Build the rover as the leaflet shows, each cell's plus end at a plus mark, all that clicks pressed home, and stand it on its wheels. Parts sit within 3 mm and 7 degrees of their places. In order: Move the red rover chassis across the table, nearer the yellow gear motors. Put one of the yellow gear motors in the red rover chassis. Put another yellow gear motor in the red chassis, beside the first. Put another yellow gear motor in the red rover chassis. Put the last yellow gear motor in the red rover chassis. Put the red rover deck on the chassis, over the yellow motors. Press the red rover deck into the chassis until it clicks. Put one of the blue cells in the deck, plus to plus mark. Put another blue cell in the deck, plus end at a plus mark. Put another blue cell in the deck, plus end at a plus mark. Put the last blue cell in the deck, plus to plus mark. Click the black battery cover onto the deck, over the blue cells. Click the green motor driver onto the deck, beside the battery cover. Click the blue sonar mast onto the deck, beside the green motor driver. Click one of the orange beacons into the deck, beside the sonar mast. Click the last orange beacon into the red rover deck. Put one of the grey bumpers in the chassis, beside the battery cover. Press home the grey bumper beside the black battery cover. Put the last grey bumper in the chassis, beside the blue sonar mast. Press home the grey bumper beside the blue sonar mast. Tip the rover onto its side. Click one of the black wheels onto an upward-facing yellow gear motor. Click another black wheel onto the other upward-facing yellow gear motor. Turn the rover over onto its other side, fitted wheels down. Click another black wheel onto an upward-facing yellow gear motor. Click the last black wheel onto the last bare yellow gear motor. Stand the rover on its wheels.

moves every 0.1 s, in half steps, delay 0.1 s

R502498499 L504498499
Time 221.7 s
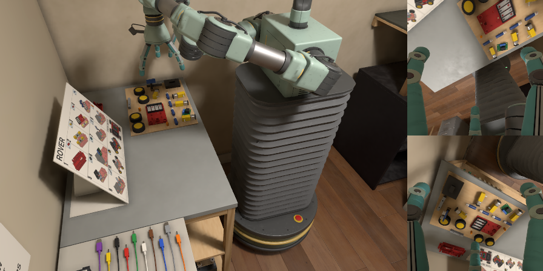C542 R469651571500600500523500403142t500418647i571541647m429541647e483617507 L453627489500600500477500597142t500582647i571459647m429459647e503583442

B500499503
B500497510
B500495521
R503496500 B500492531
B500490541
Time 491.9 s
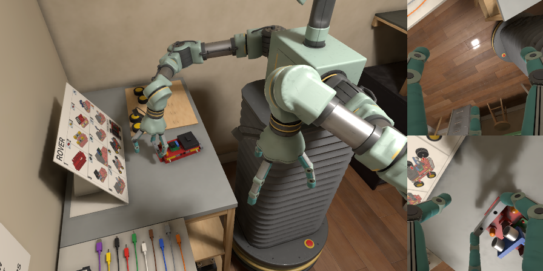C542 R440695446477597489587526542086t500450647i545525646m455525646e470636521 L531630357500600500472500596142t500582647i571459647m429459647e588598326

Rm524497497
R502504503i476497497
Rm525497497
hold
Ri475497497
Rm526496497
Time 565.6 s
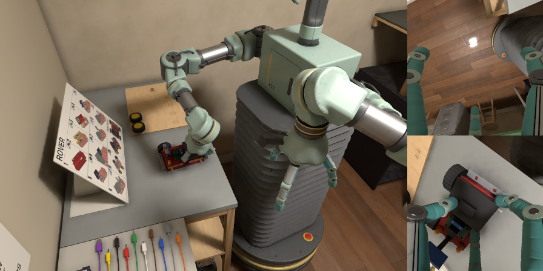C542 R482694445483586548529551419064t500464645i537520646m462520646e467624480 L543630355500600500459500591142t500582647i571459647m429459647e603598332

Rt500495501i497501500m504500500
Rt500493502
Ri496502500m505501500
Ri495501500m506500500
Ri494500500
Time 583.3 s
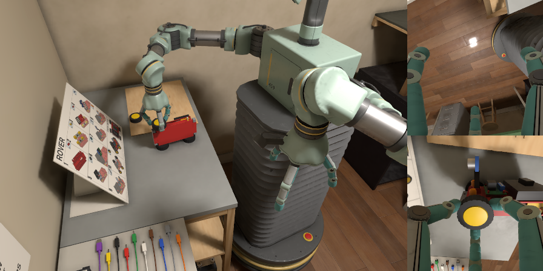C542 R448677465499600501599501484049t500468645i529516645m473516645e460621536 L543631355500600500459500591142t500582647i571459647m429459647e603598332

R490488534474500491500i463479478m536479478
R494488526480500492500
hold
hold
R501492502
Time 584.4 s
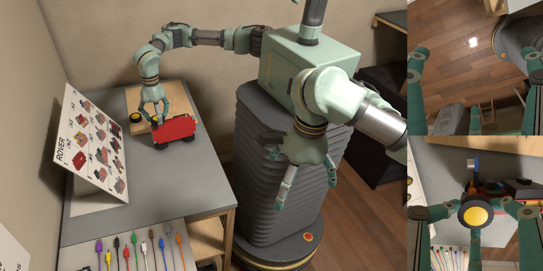C542 R446675470504599488599494485049t500468645i529516646m473516645e462624545 L543630355500600500459500591142t500582647i571459647m429459647e604598332

R503504500t500499500i501500500m500501500
Rt500498500i502501500m499501500
Rt500498500i503502500m498502500
Rt500497500i503502500m497502500
Rt500495500i504503500m495503500
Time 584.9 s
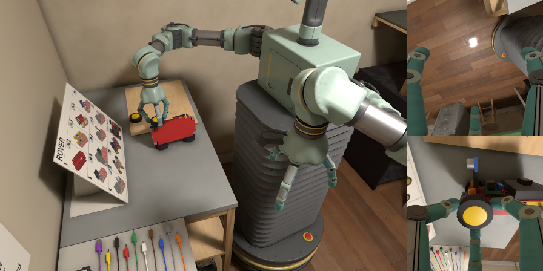C542 R446676469504599488599494485056t500464646i532517646m470518646e462624544 L543630355500600500459500591142t500582647i571459647m429459647e604598332

Rt500495501
Rt500497501
Rm498501501
hold
hold
R501474504
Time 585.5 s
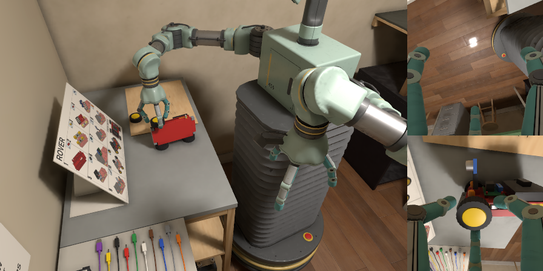C542 R446676470504599488599494485066t500459646i536520646m465521647e462624545 L543630355500600500459500591142t500582647i571459647m429459647e604598332

R499450508t500499500i501501501m499500500
R493426515500498500500
R484420526501494502500
R461440552502486503500
R435468581506476505500
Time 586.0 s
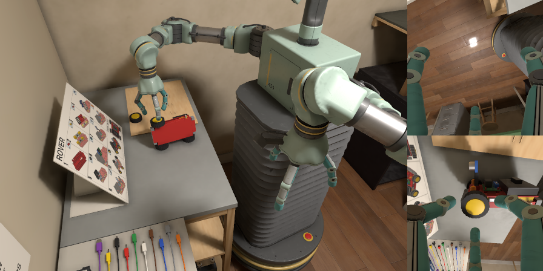C542 R444665473504599489599495488068t500458646i537521647m464521647e462617546 L543630355500600500459500591142t500582647i571459647m429459647e604598332

R416492603509470506500
R407502615509466506500
R404506620509464506500
R404508620509464506500
R407518615510464507500
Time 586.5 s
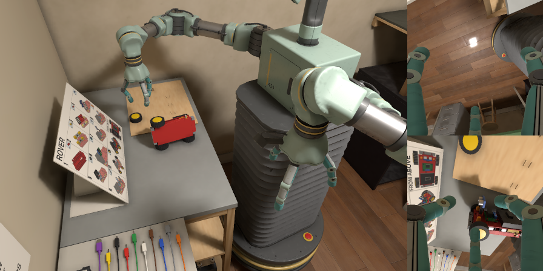C542 R426665494502600495600498510068t500458646i537521647m464521647e466612554 L543630356500600500459500591142t500582647i571459647m429459647e604598332

R416532606510464507500
R436558582508474504500
R459584556505484504500
R479602529
R492612513
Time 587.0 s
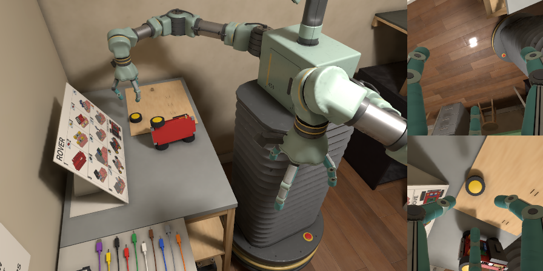C542 R413677510500600500597500526068t500458646i537521647m464521647e466617557 L543630356500600500459500591142t500582647i571459647m429459647e604598332

R499606506
R501594502
R503564500
hold
hold
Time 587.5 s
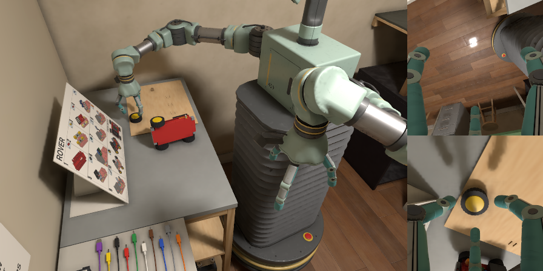C542 R413694510500600500597500526068t500458646i537521647m464521647e466626556 L543630356500600500459500591142t500582647i571459647m429459647e604598332

R503502500500500500500
hold
hold
R501518502
R501536502
R501546502
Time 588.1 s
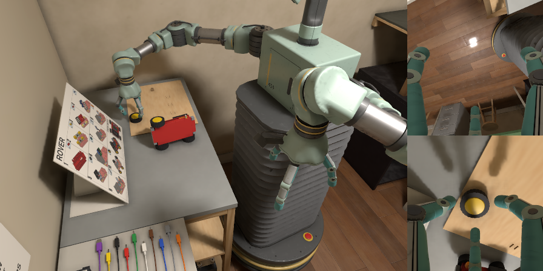C542 R413697510500600500597500526068t500458646i537521647m464521647e466627556 L543630355500600500459500591142t500582647i571459647m429459647e604598332

R500542500
R502526499
hold
R503502500
Rt500504500i496498500m504498500
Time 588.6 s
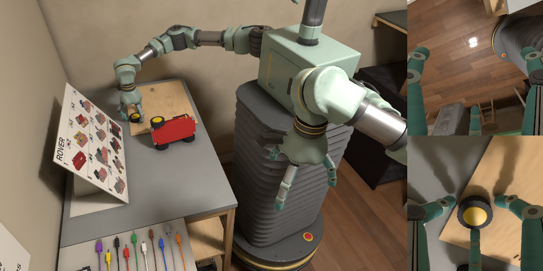C542 R413703510500600500597500526068t500458646i537521647m464521647e466630555 L543630356500600500459500591142t500582647i571459647m429459647e604598332

Rt500512500i489494500m511494500
Rt500512500i489494500
Rt500503500i495497499m504497499
Rt500507498i490494496m510494496
Rt500513495i482490492m518489492
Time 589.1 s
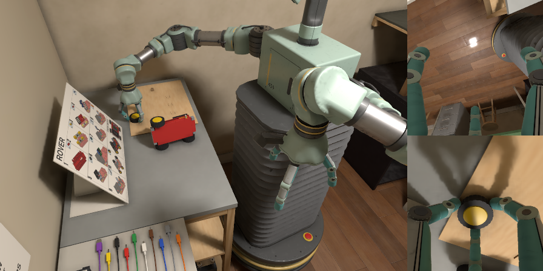C542 R413703510500600500597500526052t500466647i529517647m470517647e466630555 L543630356500600500459500591142t500582647i571459647m429459647e604598332

Rt500515494i481489492m520489492
hold
Rm519490493
hold
Rt500514496
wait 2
R503480500
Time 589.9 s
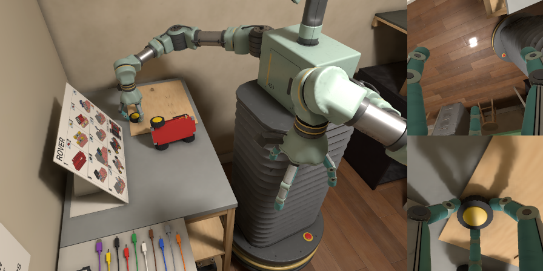C542 R413703510500600500597500526050t500467646i529516646m471517646e466630555 L543630356500600500459500591142t500582647i571459647m429459647e604598332

R503462500
R501436502
R503418500
R510406497
R521402492500502500500
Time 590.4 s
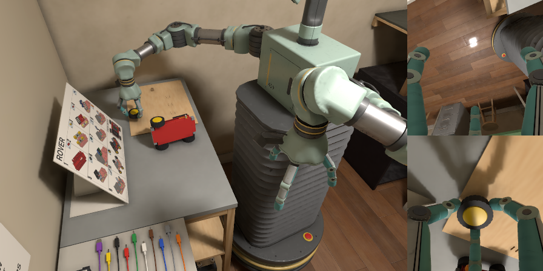C542 R413695510500600500597500526050t500467646i529516646m471517646e466626556 L543630356500600500459500591142t500582647i571459647m429459647e604598332

R547408479499508498500
R574416467496514498500
R598426455495520496500
R613432449492522496500
R620438444492524496500
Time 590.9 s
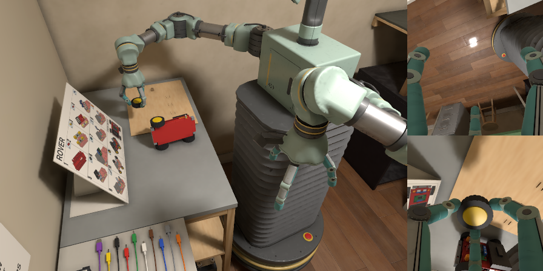C542 R424677504500600498598500518050t500467646i529516646m471517646e469617562 L543630356500600500459500591142t500582647i571459647m429459647e604598332

R623440442492524496500
R623442442494524495500m518489493
R623442442494524495500
R623442442494524495500
R624442444493524493500
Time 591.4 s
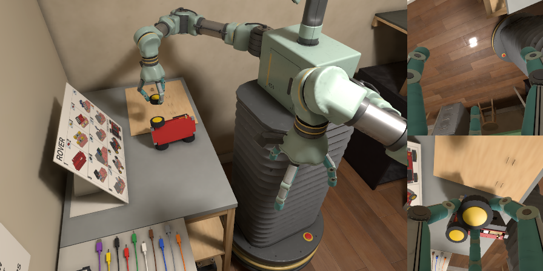C542 R448665493502600493600498502050t500467646i529516646m471516646e469615563 L543630355500600500459500591142t500582647i571459647m429459647e603598332

R624452444493524493500
R618468445493524493500
R593510458495518493500
R564550472
R534576486
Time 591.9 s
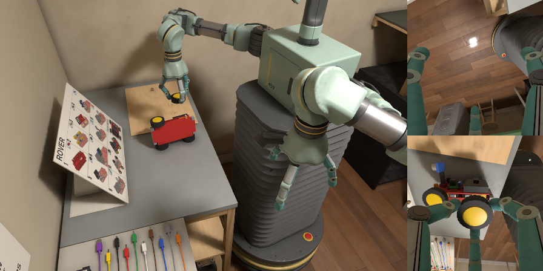C542 R470660482503599488599495487050t500467646i529516646m471516646e467617557 L543630355500600500459500591142t500582647i571459647m429459647e603598332

R517580496
R507558500
R504532502
hold
hold
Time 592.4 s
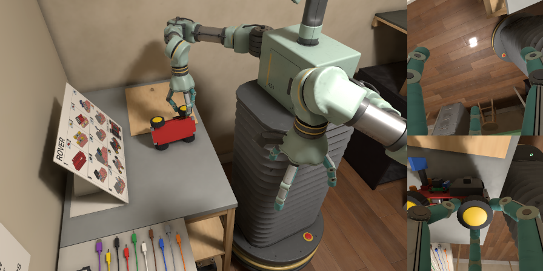C542 R473672480505599488599494486050t500467646i529516646m471516646e466623557 L543630355500600500459500591142t500582647i571459647m429459647e603598332

hold
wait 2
R501502502
R502506499
hold
R502504499
